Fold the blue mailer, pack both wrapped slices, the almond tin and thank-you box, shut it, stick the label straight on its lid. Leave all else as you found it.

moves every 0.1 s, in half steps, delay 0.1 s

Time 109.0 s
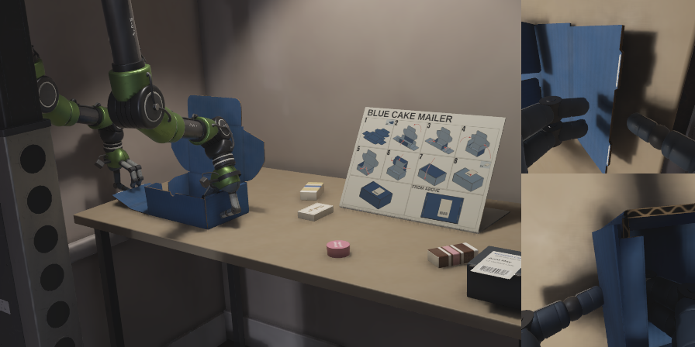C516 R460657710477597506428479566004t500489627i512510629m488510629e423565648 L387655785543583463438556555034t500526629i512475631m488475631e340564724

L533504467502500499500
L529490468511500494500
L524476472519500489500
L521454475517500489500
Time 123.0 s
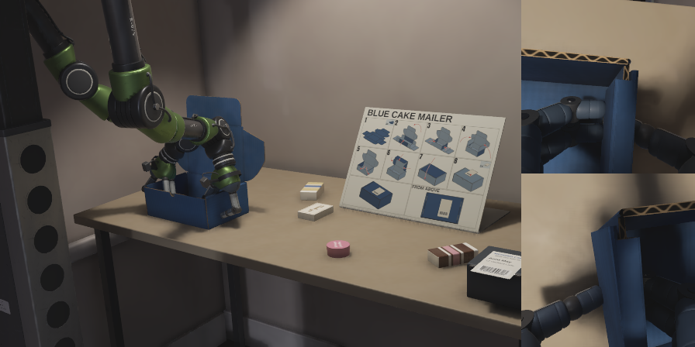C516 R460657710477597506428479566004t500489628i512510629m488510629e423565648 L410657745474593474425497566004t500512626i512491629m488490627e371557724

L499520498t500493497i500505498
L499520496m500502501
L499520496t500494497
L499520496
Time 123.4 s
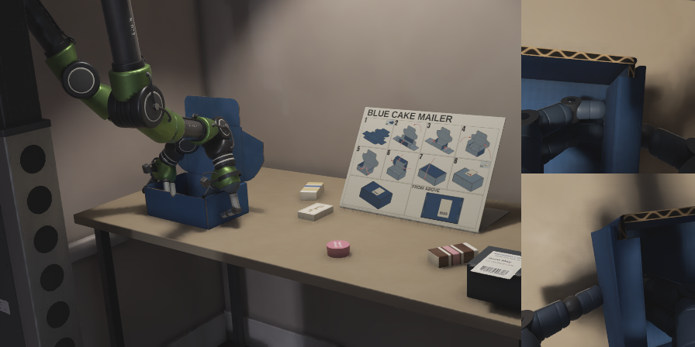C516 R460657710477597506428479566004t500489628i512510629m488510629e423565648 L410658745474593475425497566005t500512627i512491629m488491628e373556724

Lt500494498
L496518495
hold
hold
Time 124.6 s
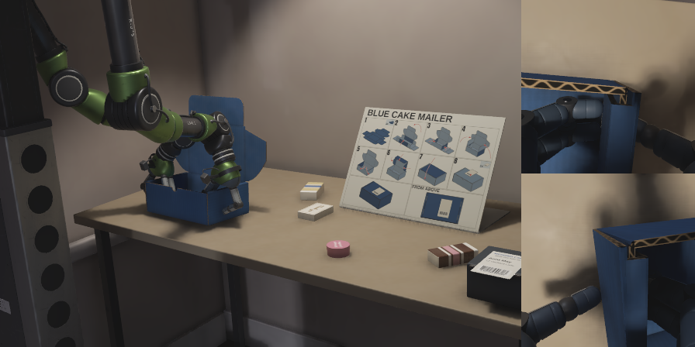C516 R461652710480598510426479564013t500484628i512515629m488515630e421566644 L410654745481596479424499565014t500517627i512487630m488486629e364560721

R497400497520500484500i500505501m500504501 L495392498537500467500t500502502i500494501m500495502
R499402498518500485500t500498500 L497392499537500467500t500501501i500498501m500497501
R500426500513500489500 L498420501528500477500t500501501
Rt500499500 L500452500i500501500
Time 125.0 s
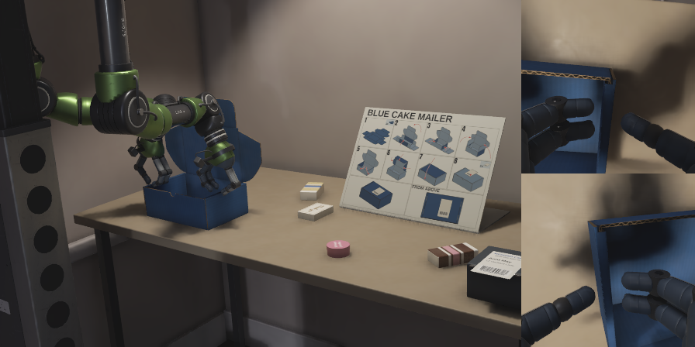C516 R461637710489597520425479562023t500479629i512520630m488520630e416565634 L410638745497600498424499565023t500520629i512479630m488481630e345565714

hold
L500494500501500497500
hold
hold
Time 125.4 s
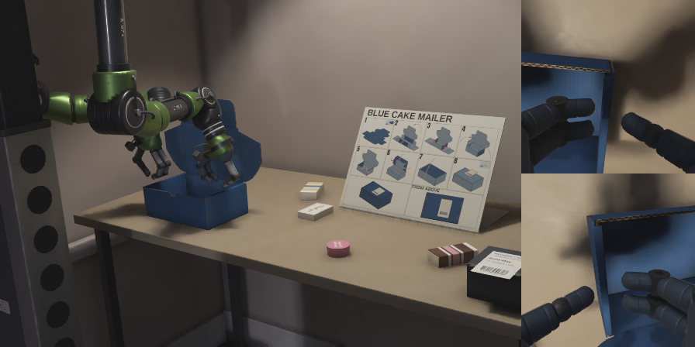C516 R461633710491597522424479562024t500479629i512520630m488520630e415565632 L410634745501600503424499564024t500521629i512480630m488480630e341565712

hold
hold
R497500499
R497500499 L497498499
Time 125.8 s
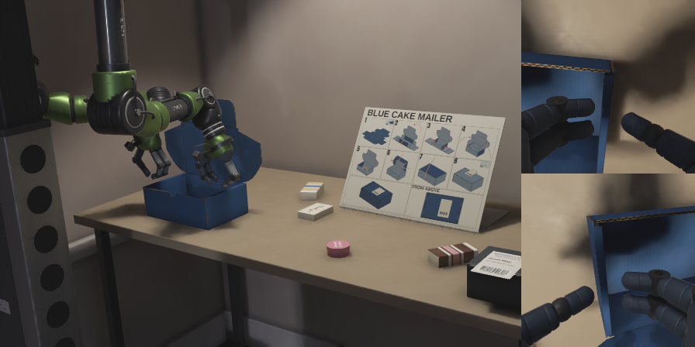C516 R461633710491597522424479562024t500479629i512520630m488520630e415565632 L410634745501600503424499564024t500521629i512480630m488480630e340565712

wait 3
Rt500500501
Rt500493507i500506506m500507506
Rt500477515i500522515m500523515
Rt500459516i500541516m500541516
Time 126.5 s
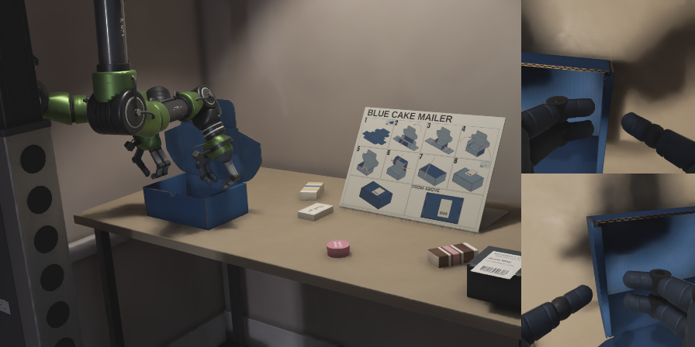C516 R461633710491597522424479562032t500474634i512524635m488524635e415565632 L410634745501600503424499564024t500521629i512480630m488480630e340565712

Rt500459509i500545509m500545509
Rm500530501
Rt500485498i500514498m500514498
hold
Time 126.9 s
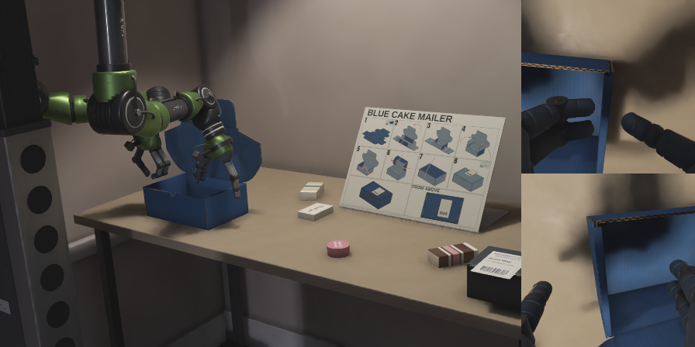C516 R461633710491597522424479562124t500430647i512572647m488571647e415565632 L410634745501600503424499564024t500521629i512480630m488480630e340565712

hold
R512480493507500495500t500504500i500497500m500496500 L493480509505500496500
R529458487513500489500t500512500i500488500m500488500 L487460522508500493500
R551432482521500482500t500512500 L479434535513502489500
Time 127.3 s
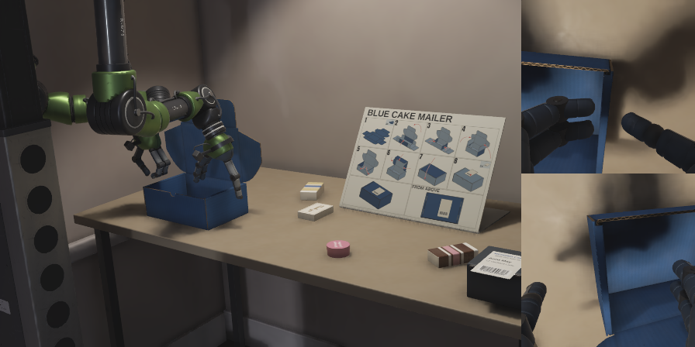C516 R462632710491597523424479561125t500428646i512571647m488570647e415565631 L410633746502600504424499564024t500521629i512480630m488480630e340565712

R565414479528500477500t500511499i500490499m500490499 L476414545516502486500
R574406475531500474500t500511499i500490499m500490499 L473396555520500484500
R578402476531500474500t500502500i500500499m500500499 L475382560523500481500
R573408478529500475500t500507501i500494501m500494501 L474376563525498480500
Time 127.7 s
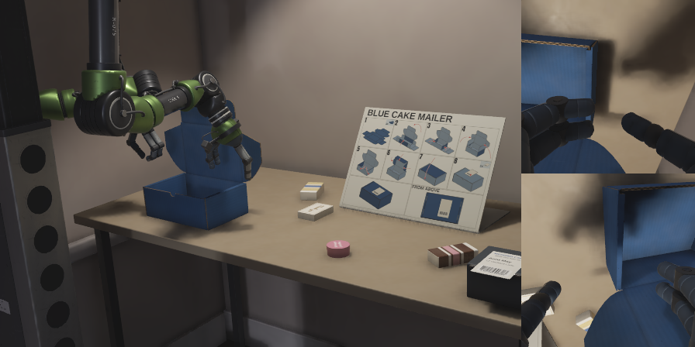C516 R472619707502593537421479558095t500444645i512556646m488556646e410564625 L407619753510599512424500565024t500521629i512480630m488480630e333566710

R565418479525500476500t500504500i500496500m500496500 L473374561525498482500
R555432482522500479500t500507501i500494501m500494501 L474380556524498483500
R546446485518500485500t500515499i500488500m500488500 L474390552522498485500
R531464491514502491500t500502500i500498500m500498500 L479404546520498486500
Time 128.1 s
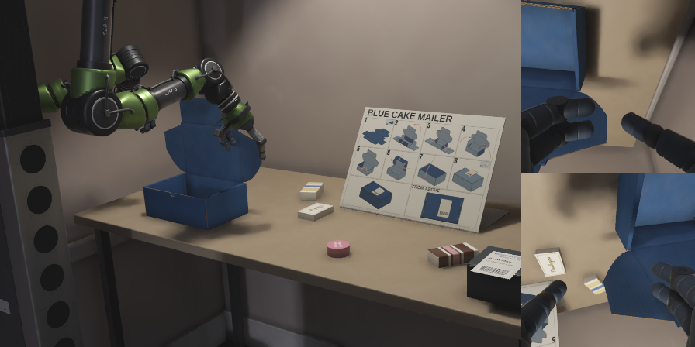C516 R483607704513586549419481555085t500450646i512552647m488551647e404562623 L403600763519595525423499564024t500521629i512480630m488480630e327565708

Rt500495499m500502499 L481416541519498487500
Rt500492500 L485432535516500490500
Rm500503500 L489444529512500491500
Rm500501500 L492464520
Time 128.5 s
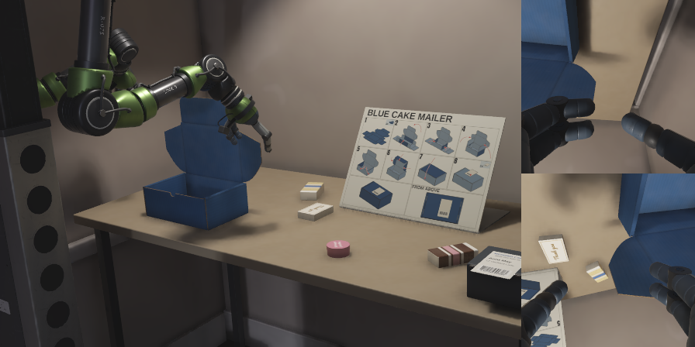C516 R486603703515583553419480555084t500449646i512550647m488550646e402562623 L400587770526591533423498564024t500521629i512480630m488480630e326565707

L497480510505500496500
hold
hold
hold
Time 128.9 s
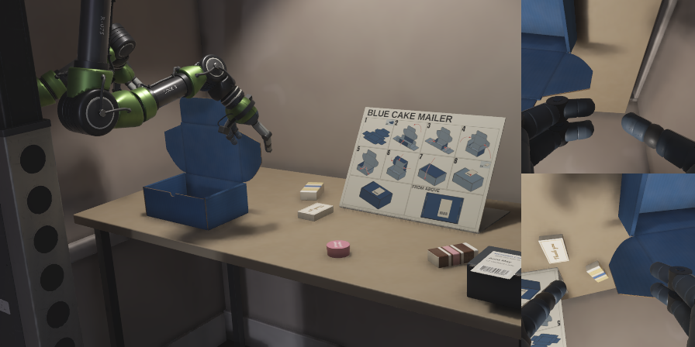C516 R486604703516583553419480555086t500448646i512550647m488551646e402562623 L400584772527589536423498564024t500521629i512480630m488480630e326565707

B500499500
B503491500
B509476499
B514462499
B516456498
